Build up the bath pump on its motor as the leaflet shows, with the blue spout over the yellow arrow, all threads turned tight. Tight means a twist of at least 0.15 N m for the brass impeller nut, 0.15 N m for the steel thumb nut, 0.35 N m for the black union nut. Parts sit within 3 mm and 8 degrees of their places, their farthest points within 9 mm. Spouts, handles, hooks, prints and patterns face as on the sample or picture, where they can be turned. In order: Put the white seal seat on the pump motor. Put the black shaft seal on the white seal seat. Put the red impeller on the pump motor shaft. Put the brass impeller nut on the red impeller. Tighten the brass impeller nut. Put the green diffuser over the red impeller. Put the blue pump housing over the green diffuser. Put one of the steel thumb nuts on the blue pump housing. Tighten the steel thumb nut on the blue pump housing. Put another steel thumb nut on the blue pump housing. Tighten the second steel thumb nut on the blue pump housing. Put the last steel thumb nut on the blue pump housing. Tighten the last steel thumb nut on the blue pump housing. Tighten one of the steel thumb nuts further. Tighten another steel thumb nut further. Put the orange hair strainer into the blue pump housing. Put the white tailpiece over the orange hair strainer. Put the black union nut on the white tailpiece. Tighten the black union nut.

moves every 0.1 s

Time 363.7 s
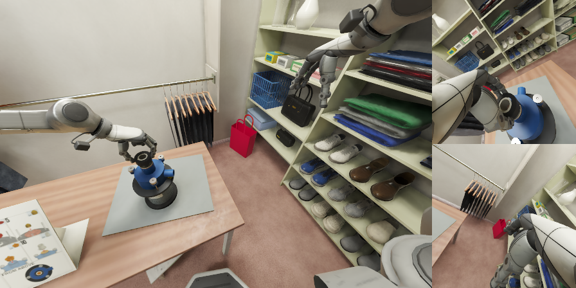C543 R567542351500600500486500599104t509490633i525612635m507613635r489613631e640534296 L432601342500600499415499447052t513483634i526416636m507415635r489453561e360519269

Lt498480497
L500504498t498481497
L500511498t498481497
L500516498t498481497
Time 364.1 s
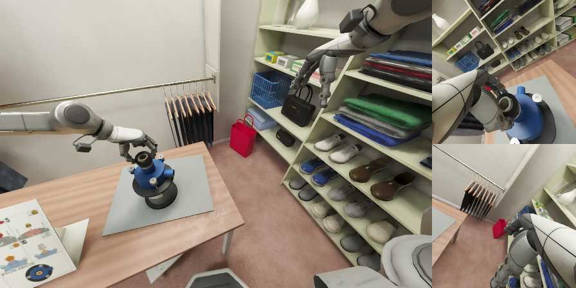C543 R567542351500600500486500599104t509490633i525612635m507613635r489613631e640534296 L432603342500600499416500446052t513483634i526416636m507415635r489453561e360520269

L500519498t498481497
L499519497t501480497m499509498
L499516498t501480497
Lt501481497
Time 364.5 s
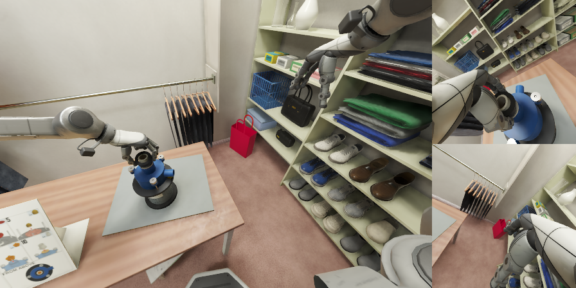C543 R567542351500600500486500599104t509490633i525612635m507613635r489613631e640534297 L432605343500600500416500446051t513483634i525418635m507415634r489453561e360522271

Lt501481497
Lt501480497
L498509498499504500500t501480497
L498509498499512500500t501481497
L498509499499519500500t501481497
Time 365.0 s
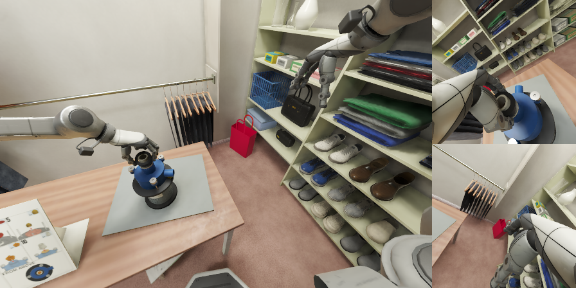C543 R567542351500600500486500599104t509490633i525612635m507613635r489613631e640534297 L432605343500600499412500452051t513483633i525418635m506415634r489453561e360523271

L498509499499521500500t501481497
L499509499499521500500t501481497
L499508498499521501500t501481497
L499507498500517500500t501481498i499508499m500510499
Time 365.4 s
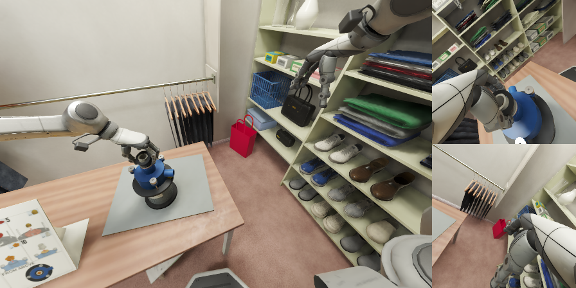C543 R567542351500600500486500599104t509490633i525612635m507613635r489613631e640534297 L432607342500600499402499480043t514478633i526418635m506421634r489453561e361528275

L499502499500509500500t500484498i499513498m500505500
Lt500485498
L500502498t500485497m500506499
Lt500488498i499508499m500504499
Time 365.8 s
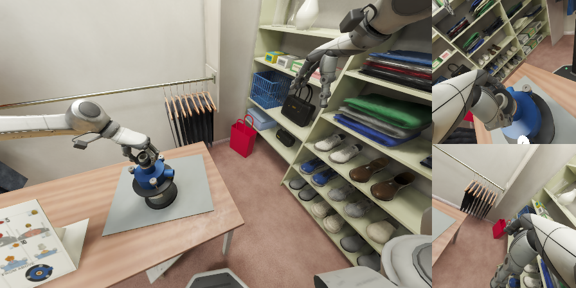C543 R567542351500600500486500599104t509490633i525612635m507613635r489613631e640534296 L432607342499600499401499488041t514477634i526419635m506422635r489453561e361529276

Lt499492499i499505500m501502500
L500502499500501500500t499495500i499503500m500501500
L500501498501504500500t500498500i500502500m500501500
L500501498501511499500t500500499i500501500m499500500
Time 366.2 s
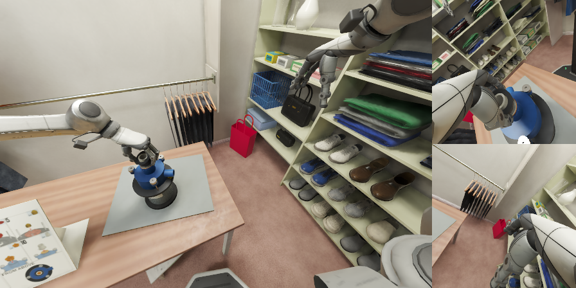C543 R567542351500600500486500599104t509490633i525612635m507613635r489613631e640534296 L432607342500600499401499489042t514478634i526418636m506422635r489453561e361530276

L500501498501529500500t500500499i500500499m500499500e511508521
L499500499500547500500i500499500m500498500
L500500501500556500500t500501500i500499500m500498500
L501500501500558500500i500499500m500498500
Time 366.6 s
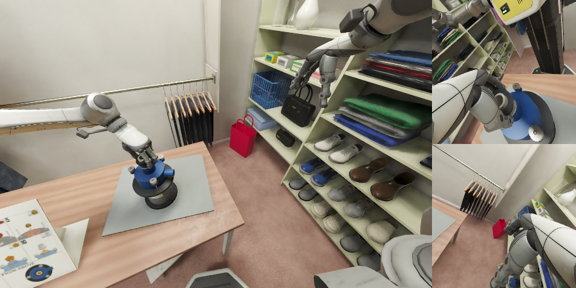C543 R567542351500600500486500599104t509490633i525612635m507613635r489613631e640534296 L432607342501600501410500544045t514480633i527417635m506420635r489453561e368533287

L501500500500558501500e538503544
L501499499500559501500
L501498498500559501500
L501498499500559501500
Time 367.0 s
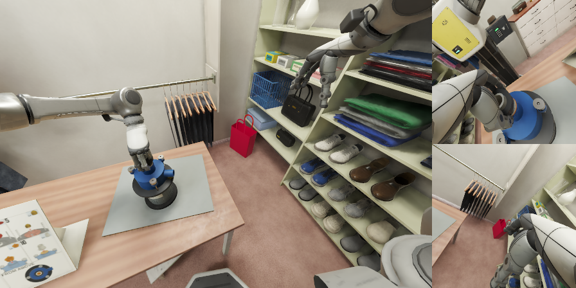C543 R567542350500600500486500599104t509490633i525612635m507613635r489613631e640534296 L432608342501600501472500596047t514480633i527417635m506419635r489453561e381534302

L501498500500559502500e534489524
L501499500500559502500e532482519
L501499499500559502500e529473513
L500498498500558501500i500501500
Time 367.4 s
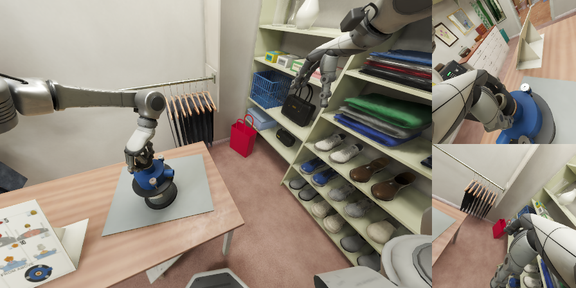C543 R567542350500600500486500599104t509490633i525612635m507613635r489613631e640534296 L432607342501600500552499586047t514480633i527417635m506419635r489453561e392526308

L500498498500558501500
L500499499500558501500e507480498
L500499499501559501500t500499500
L500498498501559501500
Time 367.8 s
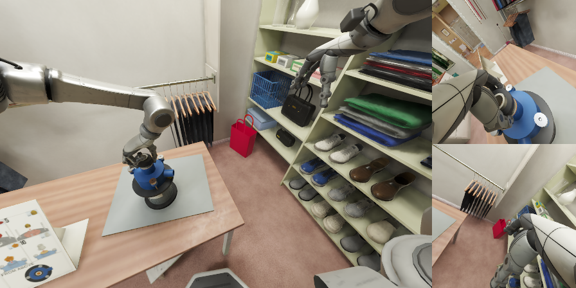C543 R567542350500600500486500599104t509490633i525612635m507613635r489613631e640534296 L433607342501600500598499520046t514480633i527417635m506419635r489453561e394518307

L500498498501558501500
L499499498500558500500
L499499498500557500500
L499499498501557500500
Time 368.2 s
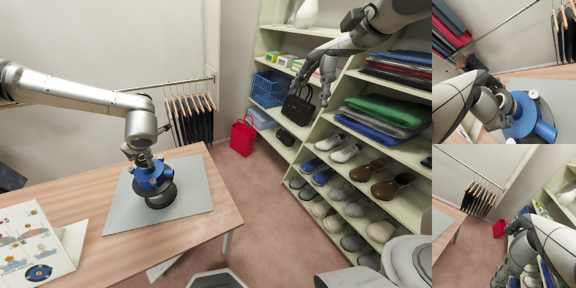C543 R567542350500600500486500599104t509490633i525612635m507613635r489613631e640534296 L433607342500600499581500442046t514480633i527417635m506419635r489453561e385512298

L499499498501558500500
L499499498500558500500
L498499497500558499500e463499452
L498499497500554499500
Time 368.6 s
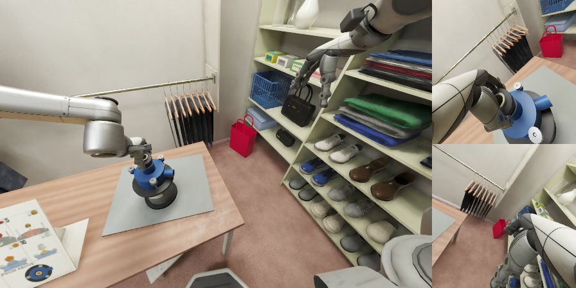C543 R567542350500600500486500599104t509490633i525612635m507613635r489613631e640534296 L433607342499600499512499401046t514480633i527417635m506419635r489453561e371511281

L498498499501535498500
L499498501501514498500
L500499500
hold
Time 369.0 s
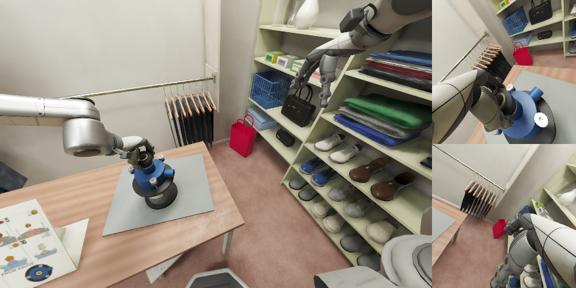C543 R567542351500600500486500599104t509490633i525612635m507613635r489613631e640534296 L433607342500600500480500402046t514480633i527417635m506419635r489453561e367511274

hold
hold
hold
L500501499500498500500t500501500i500499500m500499500
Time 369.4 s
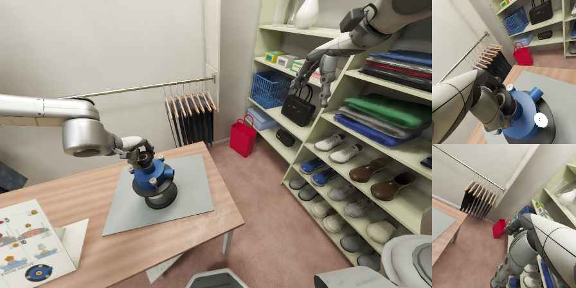C543 R567542351500600500486500599104t509490633i525612635m507613635r489613631e640534296 L433607342500600500481500402046t514480633i527417635m506419635r489453561e366511274

L500502499500497500500t499505500i500495500m500494500r500501503
L500501499500494500500t498509500i499492500m500490500r500502506
L500500499500489500500i499493500m501491500r500503507
L500500498500472500500r500502507
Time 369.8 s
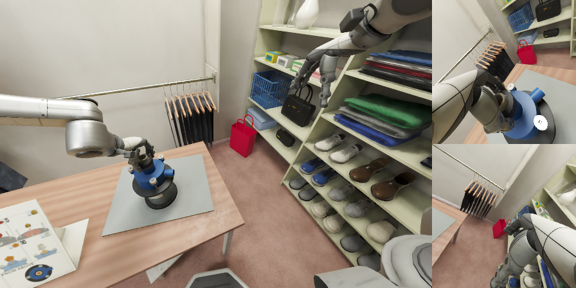C543 R567542351500600500486500599104t509490633i525612635m507613635r489613631e640534296 L433608342500600500490500401061t512487633i526410635m506410635r489455566e367512276

L501500499500454500500t500503500i500498500e525501537
L501499500500444501500r500500503
L501499501500443501500
L501500499500443501500r500500501e540507545
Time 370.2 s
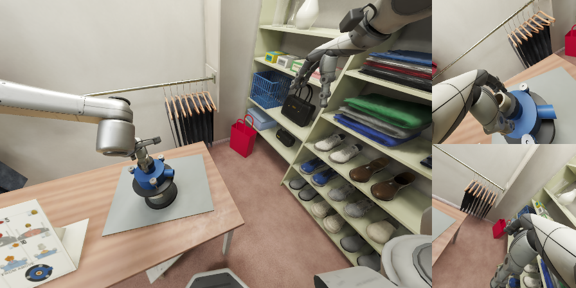C543 R567542351500600500486500599104t509490633i525612635m507613635r489613631e640534296 L433608342501600500557499418065t512490633i526409635m507408635r489456571e378513291

L500499499500442501500
L499499499500442501500
L499500499499442501500
L499500499499442501500e521518522
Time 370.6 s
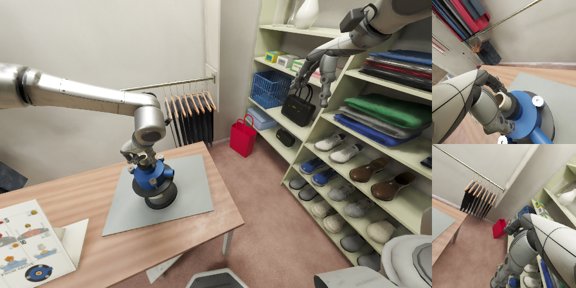C543 R567542350500600500486500599104t509490633i525612635m507613635r489613631e640534296 L433608342501600501599499486065t512490633i526408635m507408635r489456571e390518305

L499500499499443500500e518515517
L499500499499443500500e514509512
L499500499499443500500
L499499498500442500500e498515503
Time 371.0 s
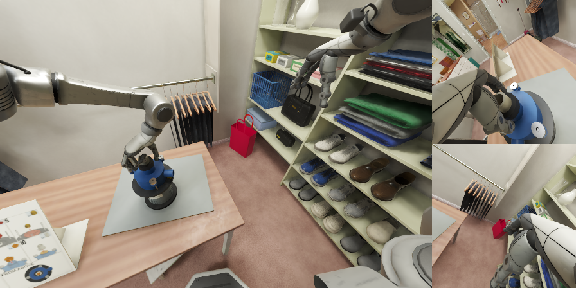C543 R567542350500600500486500599104t509490633i525612635m507613635r489613631e640534296 L433608342500600500578500563065t512490633i526408635m507408635r489456571e395523309

L498500498500443499500
L498499499500442499500
L498500499500443499500
L498500499500443499500e474512484
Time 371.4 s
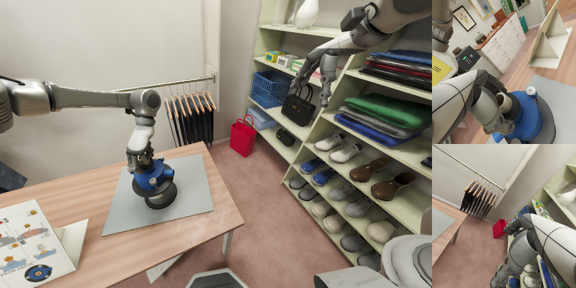C543 R567541350500600500486500599104t509490633i525612635m507613635r489613631e640534296 L433607342499600500517500599065t512490633i526408635m507408635r489456571e388529307

L498500498501442499500
L498499498501442499500
L499499498501443499500
L499499498501443498500
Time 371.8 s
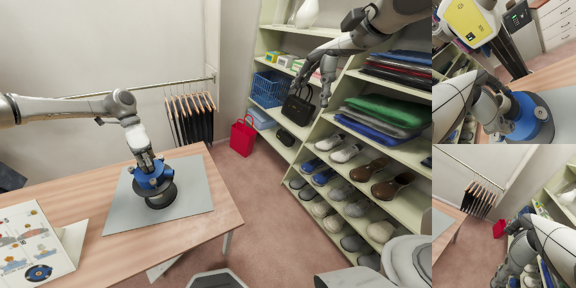C543 R567542350500600500486500599104t509490633i525612635m507613635r489613631e640534296 L432608342499600500440499580065t512490633i526408635m507408635r489456571e375531296

L499499498501446498500
L499499499500464498500
L499499499
L500500500501497499500
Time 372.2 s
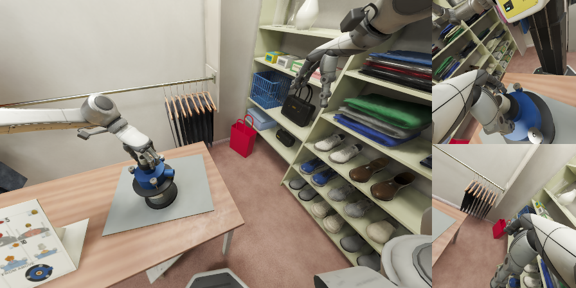C543 R567541350500600500486500599104t509490633i525612635m507613635r489613631e641534296 L433608342500600499405500531065t512490633i526408635m507408635r489456571e367531286

hold
L500499499
L499499498500501500500t500497500i500502500m500501500
L499499498500502500500t501494501i500506501m500505501
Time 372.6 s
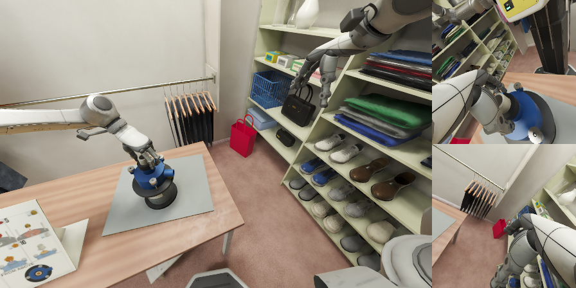C543 R567542350500600500486500599104t509490633i525612635m507613635r489613631e640534296 L432608342500600500405500530065t512490633i526409635m507408635r489456571e366530285

L500500499500505500500
L500500499500513500500t501495500i500505500m500505500
L500500499500522500500t501496500i500504500m500505500
L500500500501536500500t501484498i499508499m500508498r500500499
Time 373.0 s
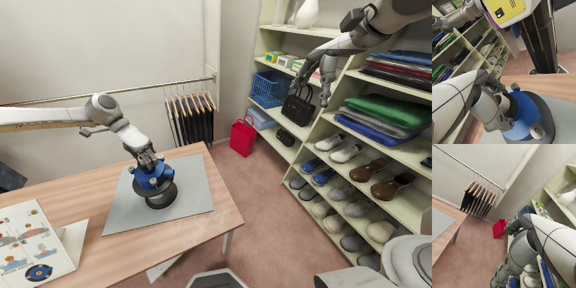C543 R567542350500600500486500599104t509490633i525612635m507613635r489613631e640534296 L432608342500600500411500546054t513484634i526415636m507413635r489456571e369532288

L501499500501547500500t503467492i498516497m499515496r500500497
L501499500500554501500t504456486i498522495m499521493
L502499500500555501500t503462489i498518496m499518495r500500497e538496535
L503499499500555501500t503466491r500500497
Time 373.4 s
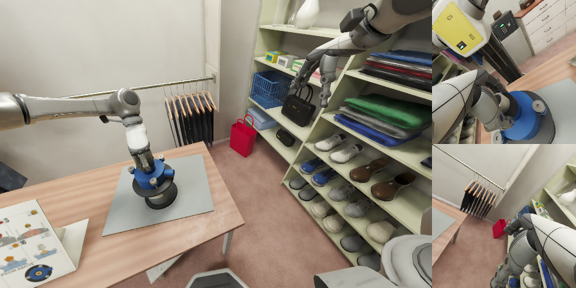C543 R567542350500600500486500599104t509490633i525612635m507613635r489613631e641534296 L432608342501600501463500593050t513482634i526417635m506415635r489456568e381532301

L503499498500555501500t502473494i498514498m500514497r500500497
L503499498500556501500t501480496i499510498m500510498r500500497
L503498498500555501500t500485498i499507499m500507499r500499497
L503498498500556501500t500489499i499505500m500505500r500499497
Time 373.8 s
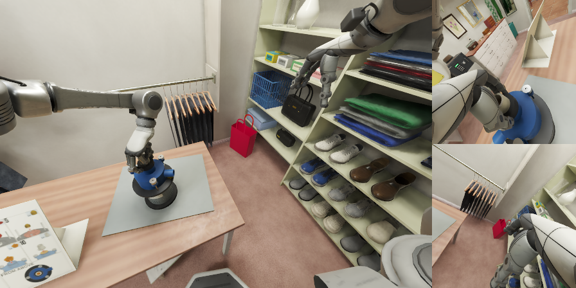C543 R567542350500600500486500599104t509490633i525612635m507613635r489613631e640534296 L432608342501600500539499592051t513484634i526417635m507415635r489456564e391528308

L503498497500556501500t500491499i499503500m500504500r500499497e518483507
L503499497500556501500t500493500i499503500m500503500r500499498
L503499497500555501500t500493499
L502499496500555500500t500489499i499505499m500505499r500499500
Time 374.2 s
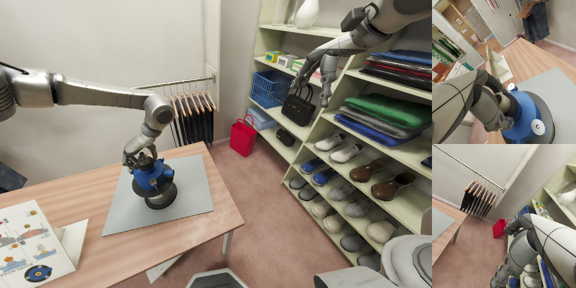C543 R567542350500600500486500599104t509490633i525612635m507613635r489613631e640534295 L432608342500600500593500538052t513483634i526416636m507414636r489455561e395521308

L501499496500555500500t500486498i499508499m500508498r500499500e493482489
L501499495500556500500t500483498i499510499m499510498e487482484
L500498495500556500500t501482497m499511498r500499499e480484479
L500498495500555500500t500483497e473488474
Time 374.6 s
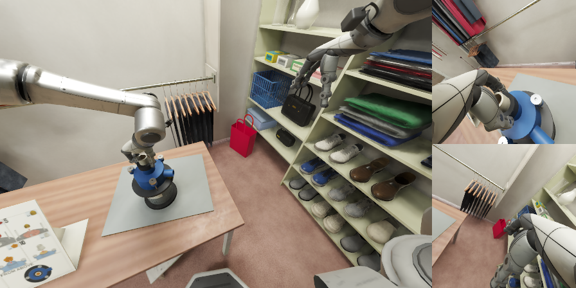C543 R567542350500600500486500599104t509490633i525612635m507613635r489613631e640534295 L433608342500600500592500461051t513482634i526416636m507414636r489454561e389514302

L499499496500555500500t500485498m500510498e469491469
L499499496500555499500t500487498i498509499m500509498e464494462
L498499496500555499500t500489498i499508498m500508498e461497457
L498499496501555499500t500490499i499506499m500507499e463499455
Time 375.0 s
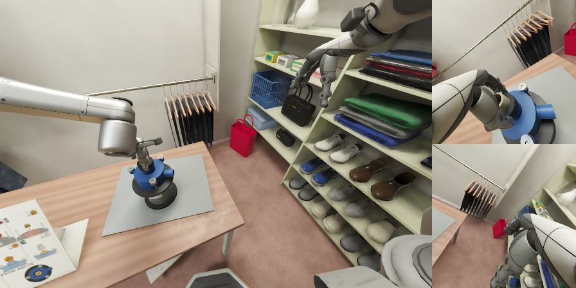C543 R567542350500600500486500599104t509490633i525612635m507613635r489613631e640534296 L433608342500600499539499408051t513482634i526416636m507414636r489453561e376511288

L498498496501552499500t500491499
L498498497501534499500t500487498i499508499m500508498
L498498498501514499500t500485498i499510499m499510498
Lt500485498
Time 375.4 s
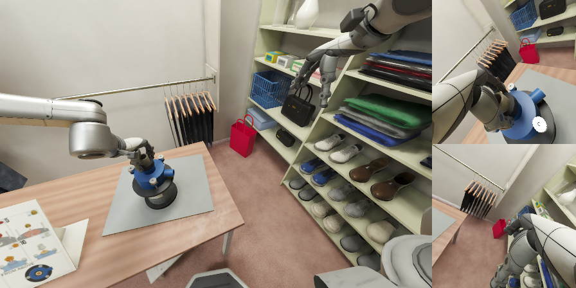C543 R567542350500600500486500599104t509490633i525612635m507613635r489613631e640534296 L433608342500600500490500400052t513482634i527416636m507414636r489453561e368511277

Lt500486498
Lt500489498i499507499m500507498
L498498498500498499500t500496500i500502500m500502500
L498499498500496500500t500501500i500499500m500499500
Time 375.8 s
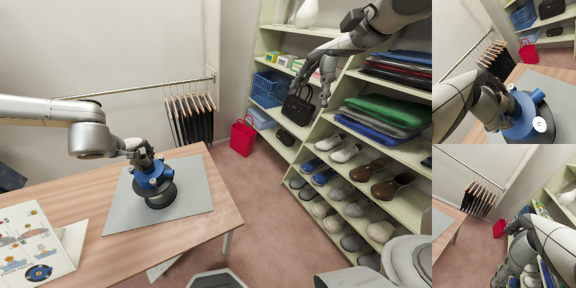C543 R567542350500600500486500599104t509490633i525612635m507613635r489613631e640534296 L433608342500600500491500400052t513483634i527416636m507413636r489453561e368511276

L499499498500494500500
L499499498500489500500t500501500i500499500m500499500
L499499498500472500500t500501500
L499499499500454500500t500503500i499497500m500498500e527500537
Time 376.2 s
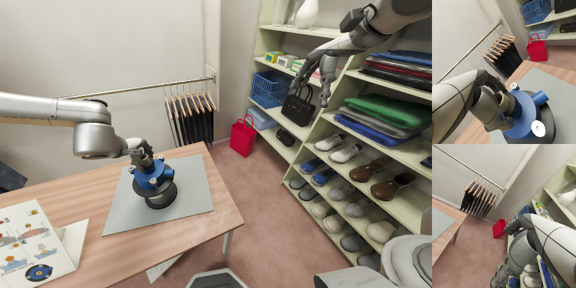C543 R567542351500600500486500599104t509490633i525612635m507613635r489613631e640534296 L433608342500600500511500401056t513484634i527413636m507411636r489453561e370512281

L501500499500445500500t499506500i499494500m500494500r500501503
L501500500500443501500i498494500m500495500r500501505
L501499499500442501500i499497500m500498500r500501506e540508543
L500499499500442501500m500501500r500501506
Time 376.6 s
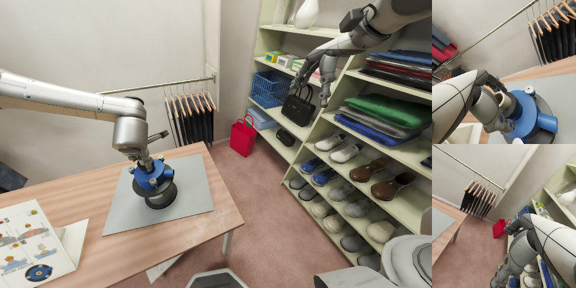C543 R567542351500600500486500599104t509490633i525612635m507613635r489613631e640534296 L433608342501600500579499438067t512489634i526407636m507406636r489454565e384513297

L500499499500443501500i500501500r500501505
L499500499499443500500r500502504e524517524
L499500499499443500500
L499500499500442500500
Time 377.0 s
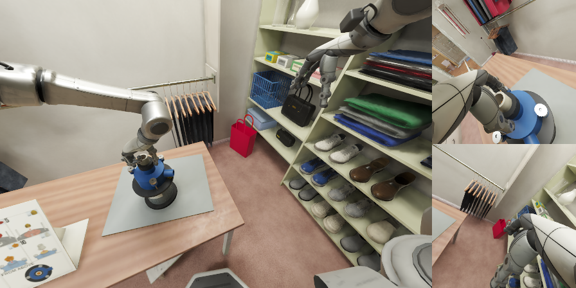C543 R567542350500600500486500599104t509490633i525612635m507613635r489613631e640534296 L432608342500600500599500516066t512490634i526408636m507408636r489456571e393519307

L499500499500443500500r500500501e508512509
L499500499500443500500e504508505
L499499499500444499500
L498500498500443499500
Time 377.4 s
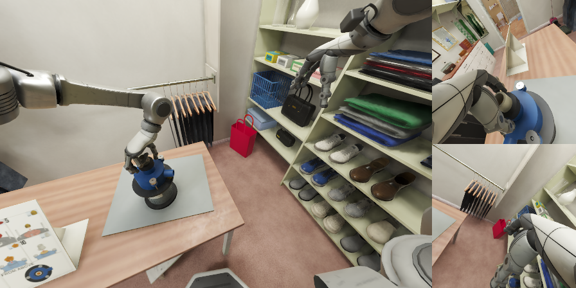C543 R567542350500600500486500599104t509490633i525612635m507613635r489613631e640534296 L433608342499600500565500576066t512490634i526408636m507408636r489456571e394524309

L497500499500443499500e481517492
L498500499500443499500
L498500499500443499500
L498499498501443499500
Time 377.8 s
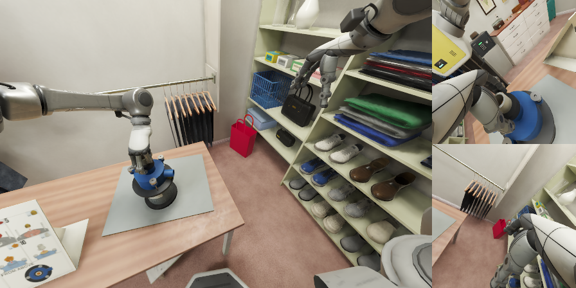C543 R567542350500600500486500599104t509490633i525612635m507613635r489613631e640534296 L433608342499600500479500598066t512490634i526408636m507408636r489456571e385530304

L498500498501443499500
L499499497501443499500
L499499498501443499500
L499499498501446498500
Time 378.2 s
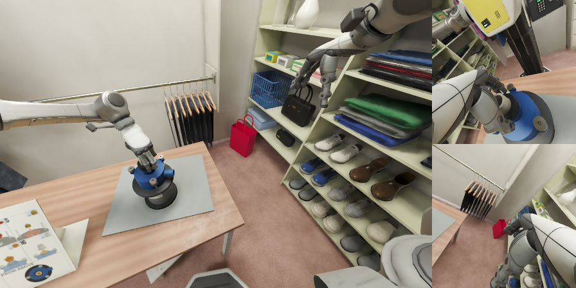C543 R567542350500600500486500599104t509490633i525612635m507613635r489613631e640534296 L432608341498600500415499552066t512490634i526408636m507408636r489456571e371531290

L500499499501465498500
hold
L500499499501498499500
hold
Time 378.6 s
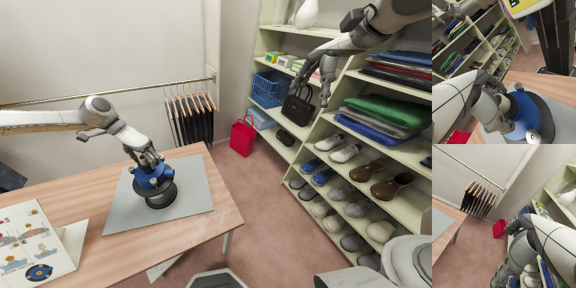C543 R567542351500600500486500599104t509490633i525612635m507613635r489613631e640534296 L432608342500600500403500524066t512490634i526408636m507408636r489456571e366530284

L500499499
Lt500499500m500502500
L500500499500502500500t501496500i500504500m500505500
L500500499500505500500i500507500m500505500
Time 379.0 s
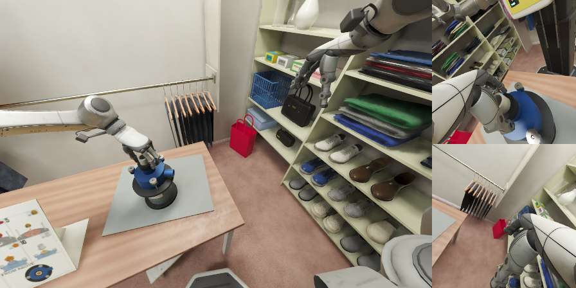C543 R567542350500600500486500599104t509490633i525612635m507613635r489613631e640534296 L432608342500600500403500524064t512489634i526408636m507409636r489456571e366530283

L500500499500513500500t501496500i500508500m500506500
L500500499500522500500t501496500i500504500m500505500
L500500500500536501500t500501500i500503500
L500500500501549501500t500489499i499506499m500506498r500500499e531503537
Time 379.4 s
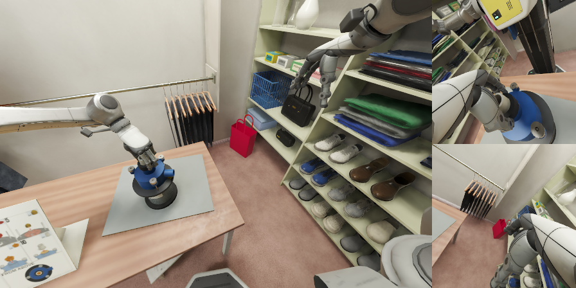C543 R567542350500600500486500599104t509490633i525612635m507613635r489613631e640534296 L432609342500600500415500553055t513486634i526415636m507415636r489456571e370532290

L500499500500556501500t502471494i499515497m499514495r500500497
L500499499500557501500t504456487i498522495m499521493
L500499499500557501500t503461489i498519496m499518494r500500497
L501498499500557501500t503466491m500518495r500500497e535491526
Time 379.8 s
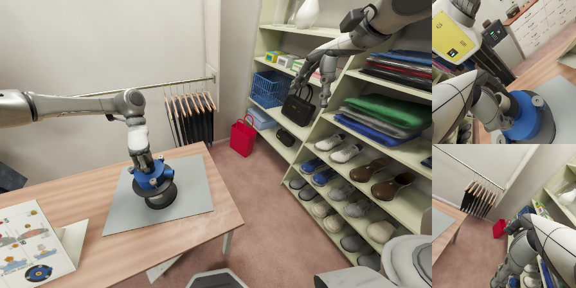C543 R567542350500600500486500599104t509490633i525612635m507613635r489613631e640534296 L432609342501600501479500598050t513483634i526417635m506416635r489456568e383532303

L501498499500557501500t502473494i498515497m500514497r500500497
L501498498500557501500t501481497i499511499m501510498r500500497
L501498498500558501500t500486498i499508499m500508499r500499497
L502498498500558501500t500489499i499506499m500506499r500499497e517482506
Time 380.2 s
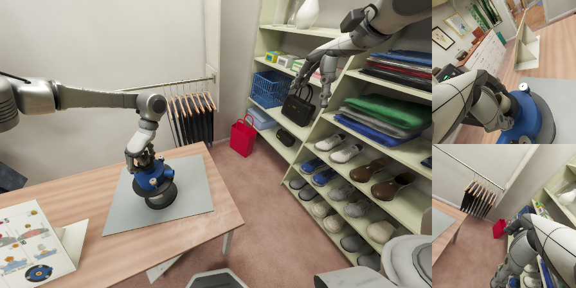C543 R567542350500600500486500599104t509490633i525612635m507613635r489613631e640534296 L432609342501600500556499583051t513484634i526417636m507416635r489456565e393527309

L502498498501557501500t500492499i499505499m500505499r500499497
L502498498501558501500t499494499i499504499m500504499r500499498
L501498497501557500500t499494499
L501498497500557500500t500490499i499507499m500507499e493481488
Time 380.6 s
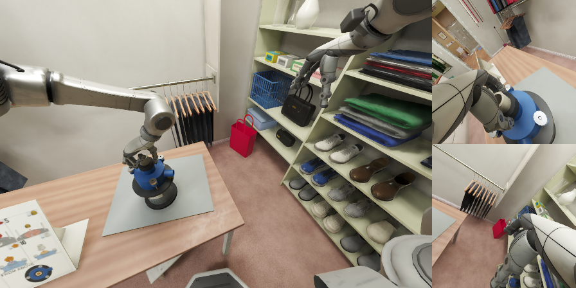C543 R567542350500600500486500599104t509490633i525612635m507613635r489613631e640534295 L432609342500600500599500516052t513484634i526416635m507415635r489455562e394519307

L501498497500557500500t500484498i498511499m500510498
L501498497500558500500t501478496i498514498m500513497
L500498496501558500500t500479496r500499499
L500498496501558500500t500481497i498513498e467489465
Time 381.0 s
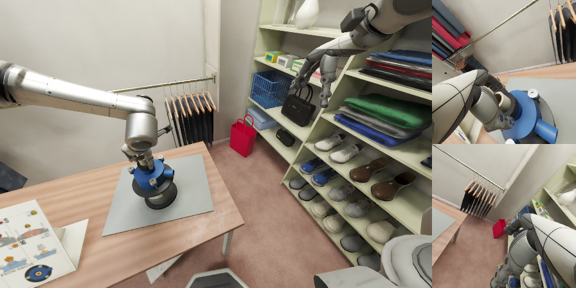C543 R567542350500600500486500599104t509490633i525612635m507613635r489613631e640534296 L433609342500600500580500440051t513483634i526416635m507415636r489454562e386513298

L500498496500558499500t500483497i499511498m500511497e463492459
L500498496500557499500t500485498i499510499m500510498e462496455
L500498496500557499500t499487498m500509498e465499455
L500498496500554499500t499488498r500500499e473499461
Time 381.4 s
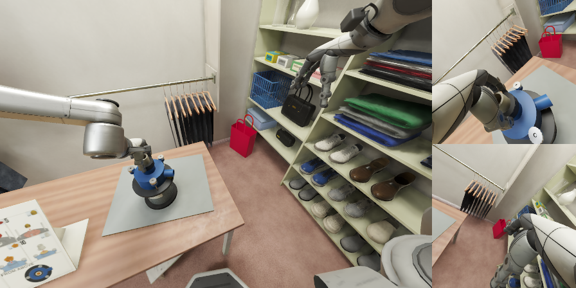C543 R567542350500600500486500599104t509490633i525612635m507613635r489613631e640534296 L433609342499600499511499401051t513483634i526416636m507415636r489453561e372510282

L499498497501535498500t499489499e485499476
L499498497501514498500t499490499i498510499
L500498497t499489499
Lt499490499
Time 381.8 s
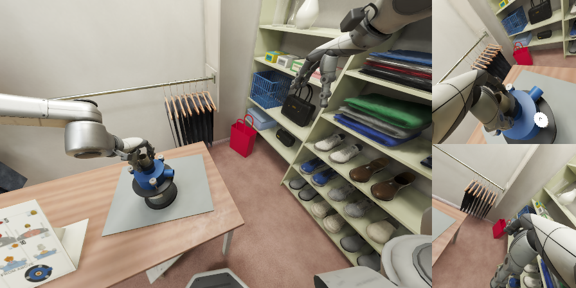C543 R567542350500600500486500599104t509490633i525612635m507613635r489613631e640534296 L433609342499600500480500402052t513483634i526416636m507415636r489454560e368509275

Lt499492499i499507499m500507499
L500498497500499499500t500497500i500502500m500502500
L500498497500497499500t500500499i500499500m500499500
L500499497500494500500t500501500
